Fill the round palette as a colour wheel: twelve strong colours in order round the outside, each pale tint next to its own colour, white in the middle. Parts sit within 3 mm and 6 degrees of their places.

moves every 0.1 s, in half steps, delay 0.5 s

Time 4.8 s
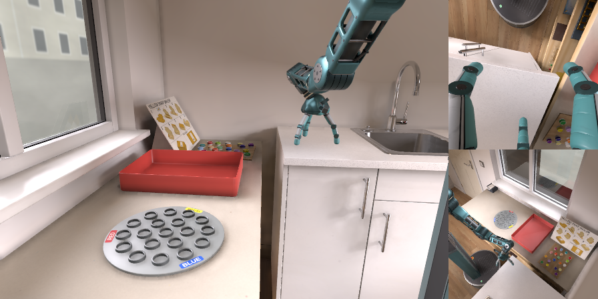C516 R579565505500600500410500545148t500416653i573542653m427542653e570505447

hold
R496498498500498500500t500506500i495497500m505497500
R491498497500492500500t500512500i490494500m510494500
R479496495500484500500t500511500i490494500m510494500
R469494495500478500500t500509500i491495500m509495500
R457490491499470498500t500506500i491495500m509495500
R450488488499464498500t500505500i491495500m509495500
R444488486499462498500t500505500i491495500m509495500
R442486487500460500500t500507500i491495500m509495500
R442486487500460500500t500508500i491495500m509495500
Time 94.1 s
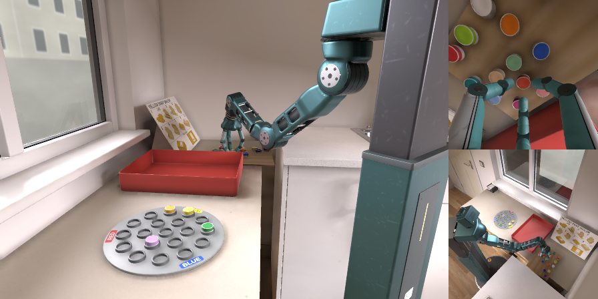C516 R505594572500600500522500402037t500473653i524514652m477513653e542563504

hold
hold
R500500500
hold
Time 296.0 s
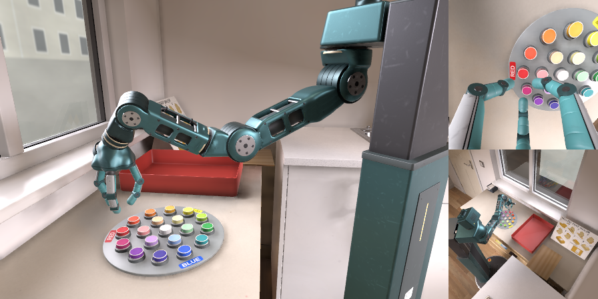C516 R431579407500600500592500461037t500473652i523513652m477513652e505544422

R500470500e503464500
R500484500e503476500
hold
hold
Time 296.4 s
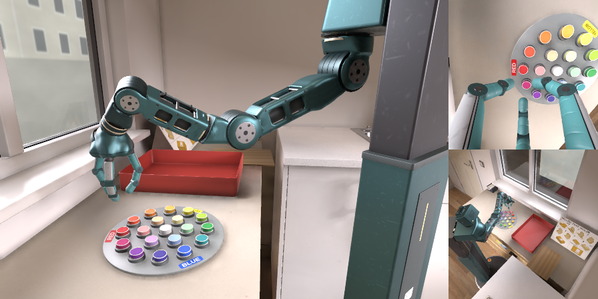C516 R431571407500600500592500461037t500473652i523513652m477513652e505537422

hold
hold
R502498513500502500500t500501500i499499500m501499500
R506498530500504500500t500505500i496497500m504498500
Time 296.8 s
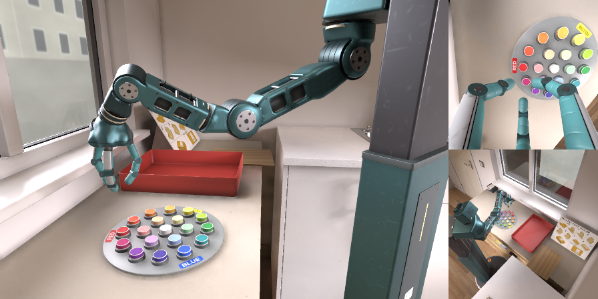C516 R431567407500600500592500461037t500473652i523513652m477513652e505531423

R510500556500508500500
R515502575500510500500t500505500i496497500m504498500
R519506597500514500500t500505500i496497500m504497500
R523508610500516500500t500505500i496497500m504498500
R528510617500518500500t500505500i495497500m504497500
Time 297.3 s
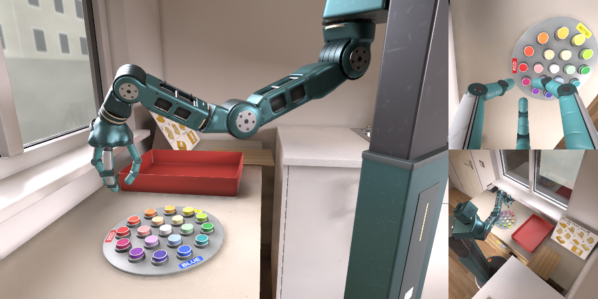C516 R431567409500600500592500461036t500474652i523513652m477513652e505533424

R530512616500518500500t500505500i495497500m504497500
R532514612502518499500t500505500i495497500m504497500
R535514612502520499500t500505500i495497500m505497500
R538514610502520499500t500505500i495497500m505497500
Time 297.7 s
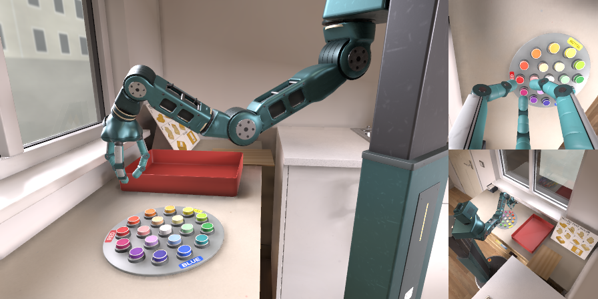C516 R434568425500600500588500453024t500480652i518510653m482510653e507541433

R541516611500520500500t500505500i495497500m505497500
R545516610500520500500t500505500i495497500m505497500
R550516607499520498500t500505500i495497500m505497500
R556514602500520497500t500501500i498499499m502499499
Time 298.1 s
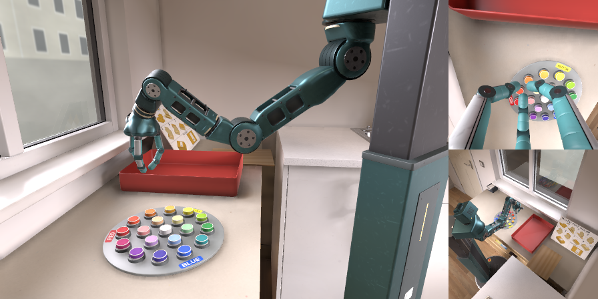C516 R440570449500600500582500442012t500487652i512507653m487508653e511549445

R561514599502520499500t500505497i493496496m506496496
R567512597502522499500t500506497i493496496m507496496
R572510593500522500500
R578506587500522500500
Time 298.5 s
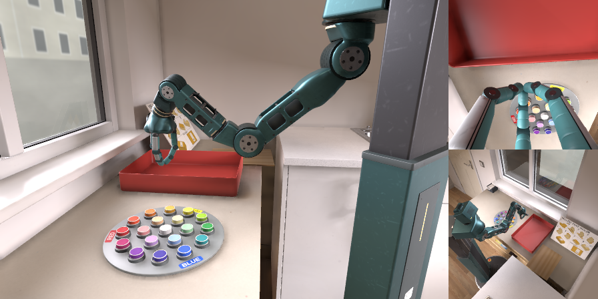C516 R449573471499600500572500431001t500492653i508504653m492505653e516555457

R583504584502522499500
R589502579502524499500
R593502574502524499500
R597500569500524500500
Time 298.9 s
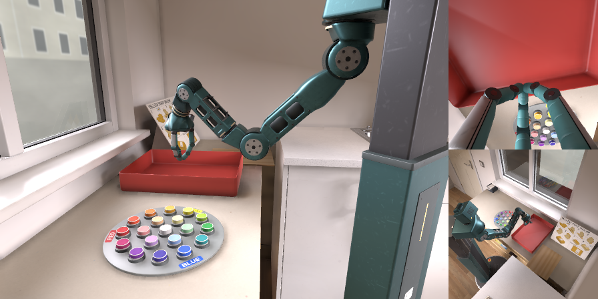C516 R462576492500600500561500421000t500493653i507504653m493504653e523560466

R599500565500524500500t500505498m506497497
R601500561499524498500
R603500557500526497500t500504498
R605498553502526499500
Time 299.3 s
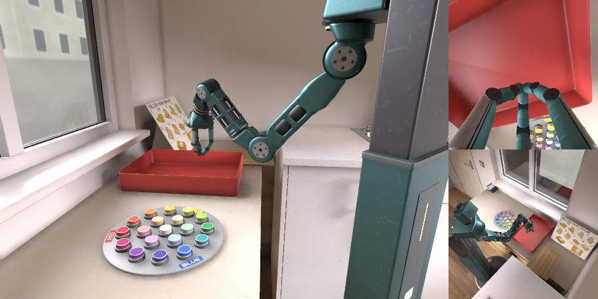C516 R479577509500600500548500412000t500493653i507504653m493504653e532565473

R608500549502528499500
R608504549499528498500
R608510547499528498500
R599524541500526497500i494497497
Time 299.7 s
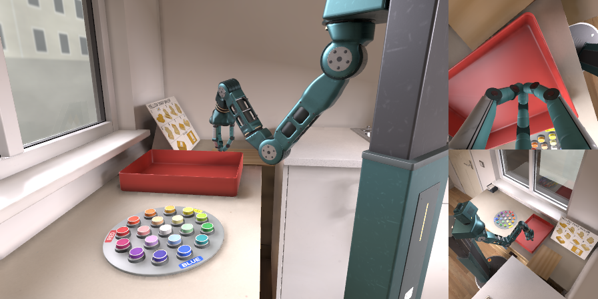C516 R499577522499600499532500405000t500493653i507504653m493504653e542568479

R586540535502524499500
R564554526502518499500
R547560518500514500500
R527558511
